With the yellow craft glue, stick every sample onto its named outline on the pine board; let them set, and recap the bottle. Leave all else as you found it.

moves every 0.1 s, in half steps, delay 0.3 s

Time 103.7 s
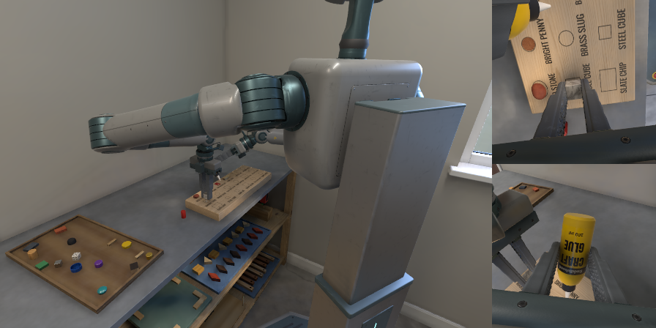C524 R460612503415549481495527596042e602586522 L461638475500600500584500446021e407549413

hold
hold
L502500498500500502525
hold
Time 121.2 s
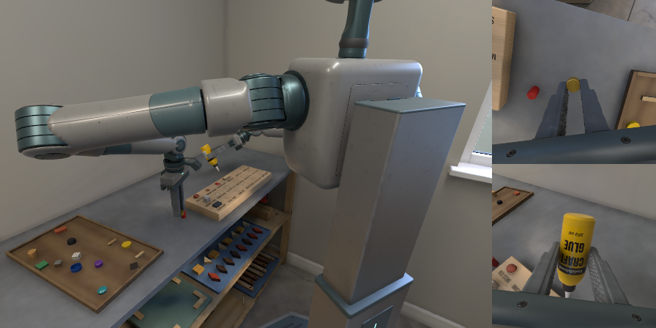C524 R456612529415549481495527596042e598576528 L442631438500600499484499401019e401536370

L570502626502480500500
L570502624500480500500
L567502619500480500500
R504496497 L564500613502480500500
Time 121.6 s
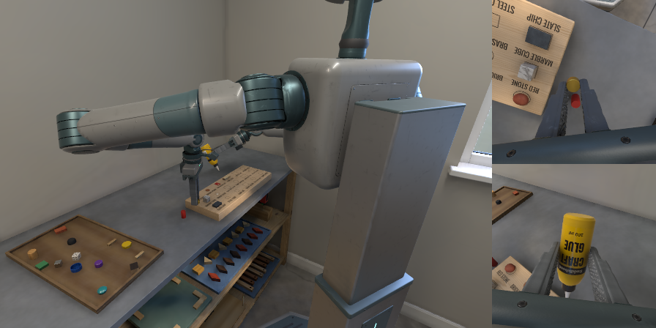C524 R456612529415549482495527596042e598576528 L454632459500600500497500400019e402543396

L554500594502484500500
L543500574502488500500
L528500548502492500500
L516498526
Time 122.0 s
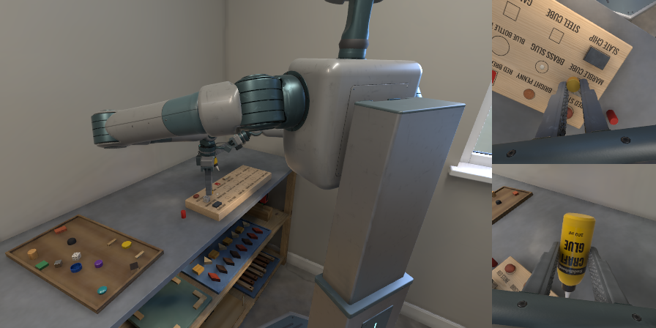C524 R456612529415549482495527596042e598576528 L464633479500600499508499400019e408548419

L508498509
hold
hold
hold
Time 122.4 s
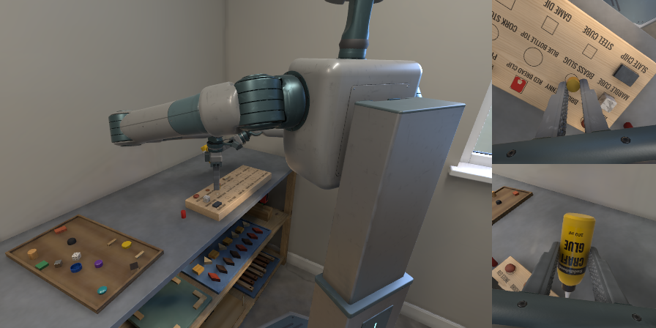C524 R456612529415549482495527596042e598576528 L470633489500600500514500401019e413550428

hold
hold
hold
R501496496
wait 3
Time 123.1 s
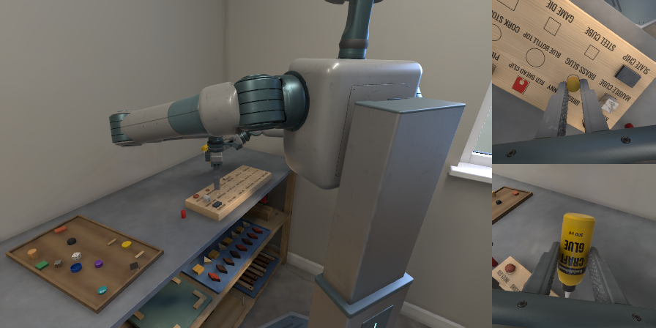C524 R456612529415549482495527596042e598576528 L470633490500600500514500401019e413550429

L496516499498498502500
L491532497
L491538497
L494532499
L498522498
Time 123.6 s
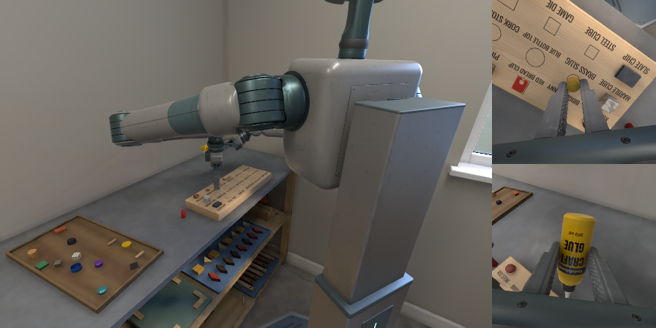C524 R456611529415549482495527596042e598576528 L470634490500600500514500401019e413550429

L500518498
hold
hold
hold
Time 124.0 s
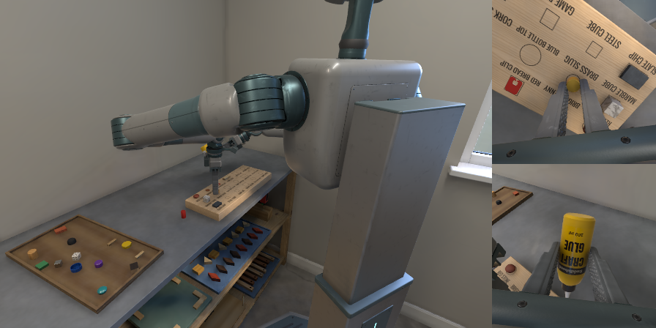C524 R456612529415549482495527596042e598576528 L468640490500600499515499401019e414553428

L502502500500500500510
hold
hold
hold
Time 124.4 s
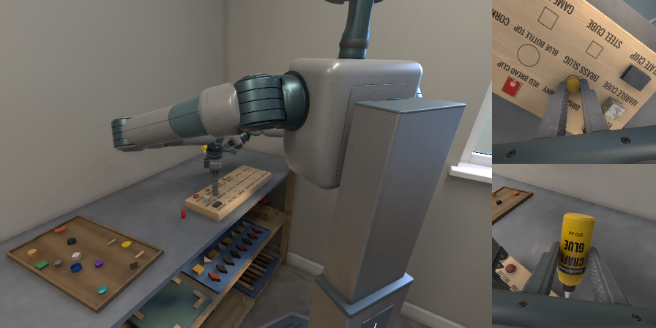C524 R456611529415549482495527596042e598576528 L468641489500600499515499401019e414554428

L504494499
L502470500
L499442494
L478424477e476452476
L456428453500498500500
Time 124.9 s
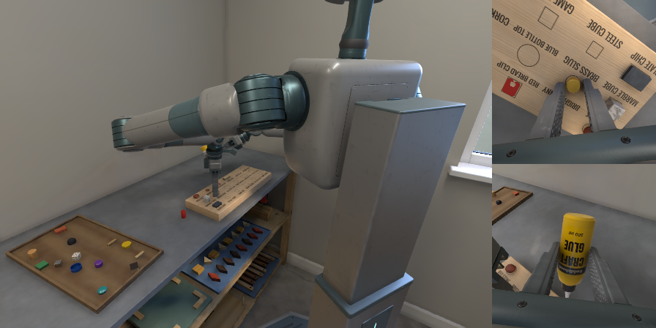C524 R456612529415549482495527596042e598576528 L468641489500600499515499401029e414554428

L429450429500496500500
L412474413500494500500
R502498498 L401492405500494500500
L399500404500494500500
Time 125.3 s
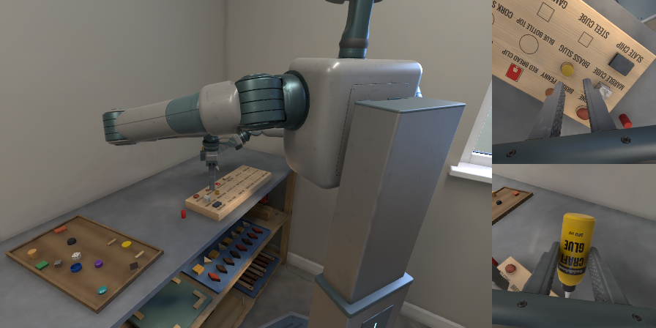C524 R456611529415549482495527596042e598576528 L464630486500600500515500401029e410548424

L399502404
L401502403500494500500
L401500403
L400500401500494500500
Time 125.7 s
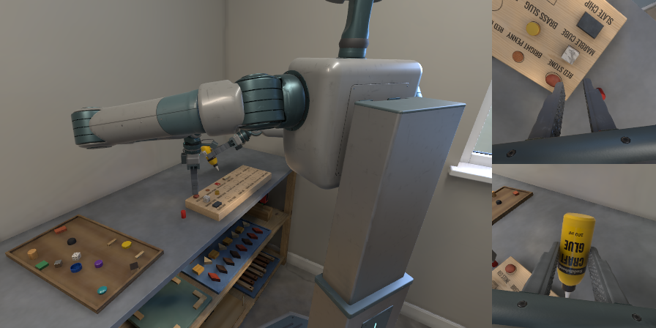C524 R456612529415549482495527596042e598576528 L447629471500600500519500402029e403543404

L398500402
L399502404500494502500
L399502404
L401502403498494502500
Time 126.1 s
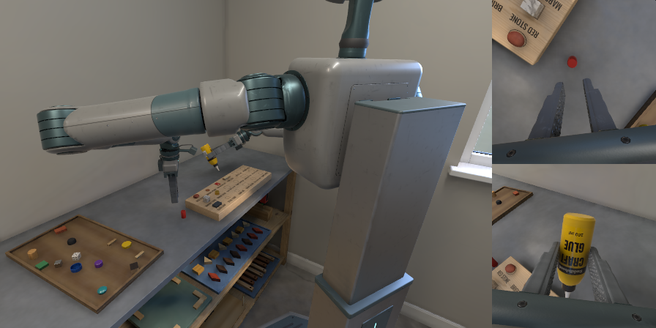C524 R456612529415549482495527596042e598576528 L430629455500600500521500402029e400538381

L401500403500494500500
R503496495 L400500401500494500500
R508496474 L398500402500494500500
R513498447 L398500402
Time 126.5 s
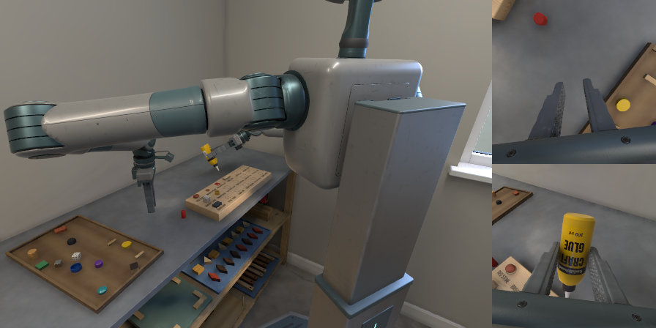C524 R456612529415549482495527596042e598576528 L413630439500600500524500403029e402533362

R523500417 L399500404500496502500
R527500396 L399500404500494502500
R531500383500498500500 L401500403
R530500377 L400502401500494502500
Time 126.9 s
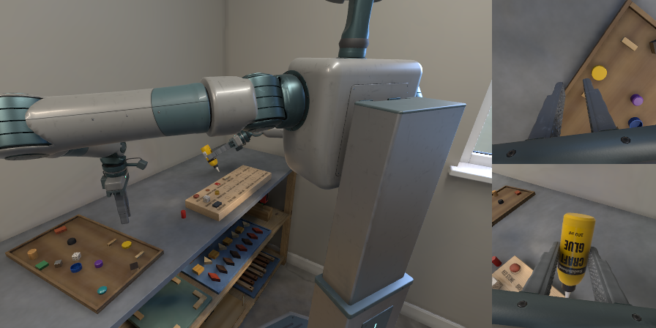C524 R457612524415549482495527596042e599576528 L396631424501600500527500404029e406527348

R530500375e512552465 L401510403500494502500
R530504379e509556460 L401520407
R531520397e513556457 L410532414500496500500
R531538422e517552459 L422540424500496500500
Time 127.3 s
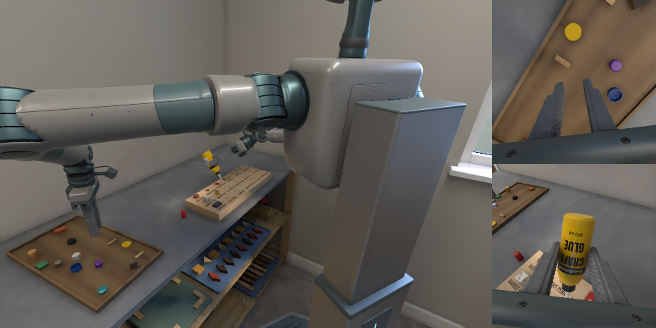C524 R461612506415549482495527596042e603582524 L379631408500600501530500405029e409523340

R527546453e519540468 L441538441498496502500
R520542476e517526479 L458532458
R514528489e508512488 L476518476498498502500
L490508488
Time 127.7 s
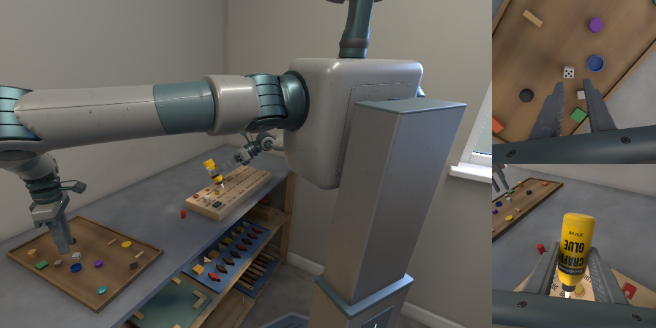C524 R465616489415549482495527596042e606592518 L364637394501600501533500405029e409523338

hold
hold
hold
hold
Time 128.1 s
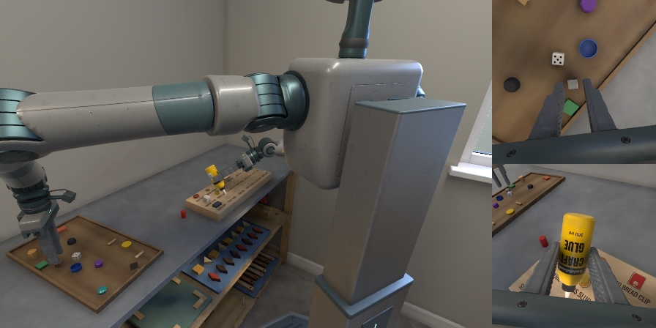C524 R467621487415549481494527596042e608595515 L359641390500600500534500406029e409524340

R504500499 L500506502500504502497
R508504497 L501518504500508502500
R510508496 L501526504
R509508494 L500528502
R510508496500502500500 L502528500
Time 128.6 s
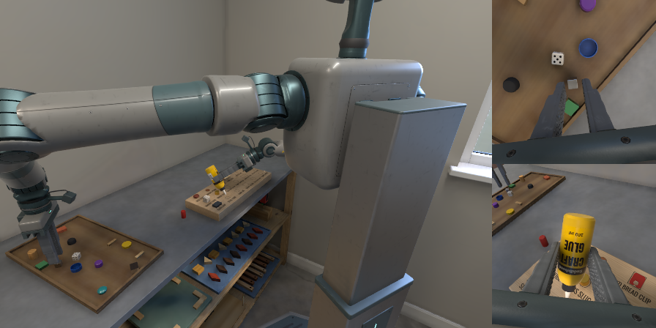C524 R467621487415549481494527596042e608595515 L359641390500600500533500405026e409524340

R510508496 L502524500
L504516499
hold
hold
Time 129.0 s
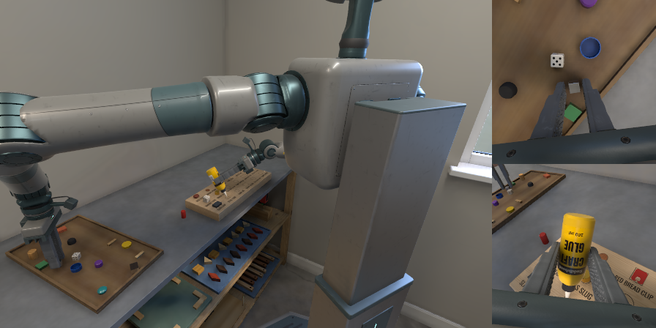C524 R468623487415549482495527596042e610596514 L359647391500600500530500405026e408526343

R504498497
hold
hold
L502498500500500500486
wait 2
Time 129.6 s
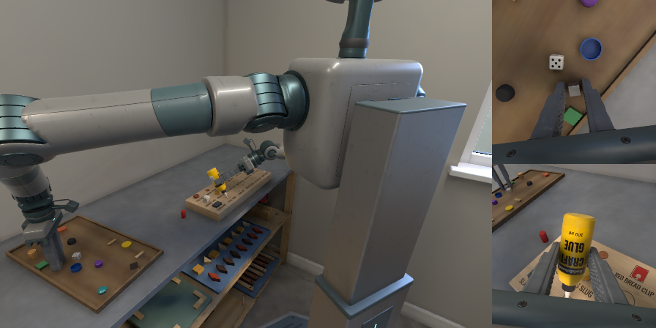C524 R469624487415549482495527596042e610597513 L359648391500600500530500405026e407527344

hold
R498482500 L502482500500500500495
R492454503 L502456500
R490432524 L509424505
R497426555 L524400512500498500500
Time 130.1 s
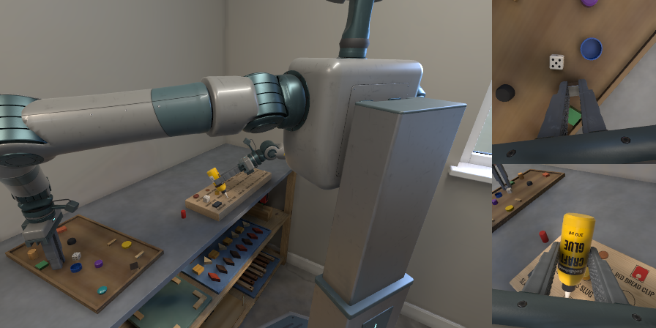C524 R469624486415549482495527596042e610597513 L359648391500600500530500405015e407528344

R509438590e508428561 L548402532500494500500
R522462616e527420566 L576428552500488500500
R530482629 L597460571500484500500
R531494627 L607484579500482498500
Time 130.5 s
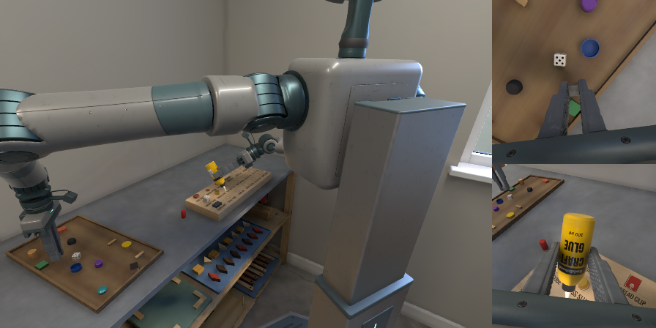C524 R467616490415550482495527596042e608593516 L360639392499600500531500405015e409524340

R527496609 L611494583500482498500
R523496585 L613500580502482498500
R516496556 L613500580502482500500
R511496529 L615500582502482500500
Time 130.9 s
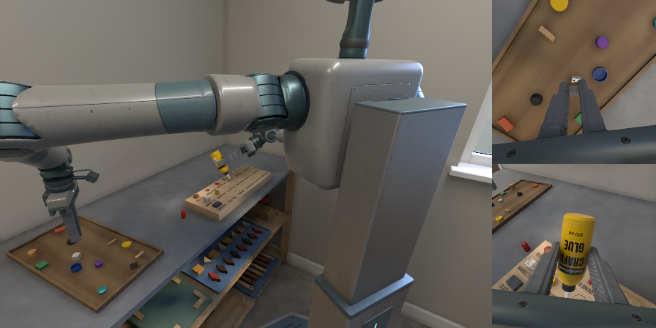C524 R471612509415549482495527596042e614581526 L373630402499600500538500407015e410521337

L613500582500482500500
L614500584500482498500
L613500582500482498500
L613500582500482498500
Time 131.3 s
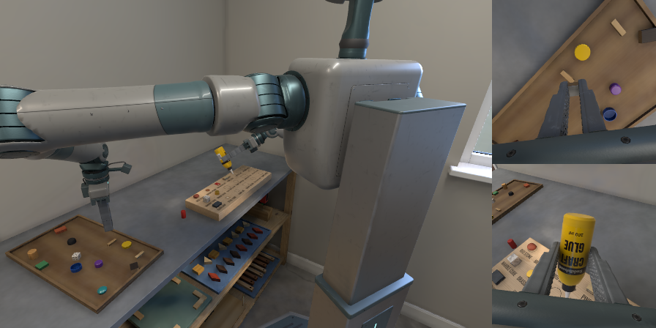C524 R474612521415549482495527596042e617576529 L391630415499600500547501412015e408524341

L615502582500482500500e476540587
L615502582500482500500
L613500582502482500500
L613500582502482500500
